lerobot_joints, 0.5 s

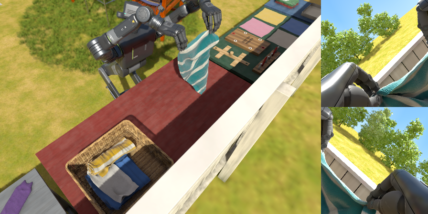R joints 149 29 -90 69 93 -64 29, 588 -98 1341, 49 19 -85, 79 30 53, 0, tips 15 44 125, 22 52 126, 1 50 126, -13 47 122, -28 49 109. L joints 150 29 -91 69 94 -63 29, 590 98 1340, 49 -19 -85, -79 30 -53, 0, tips 16 -41 123, 22 -56 126, 4 -54 126, -13 -47 121, -28 -49 110. Torso joints 174. Base. Camera 1131 -747 1951, -45 42 -79, 67 74 2
{"right_j1.pos": 149.4, "right_j2.pos": 28.5, "right_j3.pos": -89.8, "right_j4.pos": 69.2, "right_j5.pos": 93.4, "right_j6.pos": -64.0, "right_j7.pos": 29.1, "right_grip.pos": 0, "right_thumb_x.pos": 14.7, "right_thumb_y.pos": 44.3, "right_thumb_z.pos": 125.1, "right_index_x.pos": 22.1, "right_index_y.pos": 52.3, "right_index_z.pos": 126.3, "right_middle_x.pos": 1.3, "right_middle_y.pos": 50.3, "right_middle_z.pos": 126.4, "right_ring_x.pos": -12.6, "right_ring_y.pos": 47.3, "right_ring_z.pos": 121.9, "right_little_x.pos": -27.9, "right_little_y.pos": 48.8, "right_little_z.pos": 109.3, "left_j1.pos": 149.9, "left_j2.pos": 28.6, "left_j3.pos": -91.1, "left_j4.pos": 69.3, "left_j5.pos": 94.3, "left_j6.pos": -63.1, "left_j7.pos": 28.9, "left_grip.pos": 0, "left_thumb_x.pos": 16.4, "left_thumb_y.pos": -40.6, "left_thumb_z.pos": 123.4, "left_index_x.pos": 21.8, "left_index_y.pos": -55.6, "left_index_z.pos": 126.5, "left_middle_x.pos": 3.7, "left_middle_y.pos": -54.0, "left_middle_z.pos": 125.7, "left_ring_x.pos": -12.8, "left_ring_y.pos": -46.9, "left_ring_z.pos": 121.1, "left_little_x.pos": -28.1, "left_little_y.pos": -49.0, "left_little_z.pos": 109.7, "t1.pos": 173.5, "forward.pos": 0.0, "left.pos": 0.0, "turn_left.pos": 0.0}

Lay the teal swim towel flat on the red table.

{"right_j1.pos": 149.6, "right_j2.pos": 28.2, "right_j3.pos": -89.8, "right_j4.pos": 69.2, "right_j5.pos": 93.4, "right_j6.pos": -64.2, "right_j7.pos": 29.3, "right_grip.pos": 0, "right_thumb_x.pos": 19.8, "right_thumb_y.pos": 83.6, "right_thumb_z.pos": 104.0, "right_index_x.pos": 18.1, "right_index_y.pos": 27.1, "right_index_z.pos": 114.2, "right_middle_x.pos": 5.2, "right_middle_y.pos": 37.5, "right_middle_z.pos": 119.5, "right_ring_x.pos": -12.6, "right_ring_y.pos": 48.3, "right_ring_z.pos": 121.9, "right_little_x.pos": -27.7, "right_little_y.pos": 49.5, "right_little_z.pos": 109.3, "left_j1.pos": 150.0, "left_j2.pos": 29.0, "left_j3.pos": -91.0, "left_j4.pos": 69.6, "left_j5.pos": 94.4, "left_j6.pos": -63.2, "left_j7.pos": 28.9, "left_grip.pos": 0, "left_thumb_x.pos": 20.1, "left_thumb_y.pos": -73.7, "left_thumb_z.pos": 105.3, "left_index_x.pos": 19.2, "left_index_y.pos": -33.1, "left_index_z.pos": 116.2, "left_middle_x.pos": 4.8, "left_middle_y.pos": -43.1, "left_middle_z.pos": 120.2, "left_ring_x.pos": -12.8, "left_ring_y.pos": -46.8, "left_ring_z.pos": 121.1, "left_little_x.pos": -28.0, "left_little_y.pos": -49.0, "left_little_z.pos": 109.7, "t1.pos": 173.6, "forward.pos": 32.1, "left.pos": -109.6, "turn_left.pos": 3.6}
